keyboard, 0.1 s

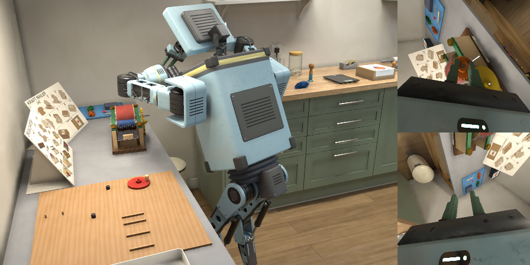R -198 438 2207, -61 74 28, -77 -48 -42, 29. L -273 590 2083, -60 69 40, 44 70 -56, 21. Base. Camera 1620, -1 36 93, 100 4 0

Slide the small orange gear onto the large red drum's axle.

R> w1 k7 e8 j3 L> d14 f11 w7 k2 j3 x21
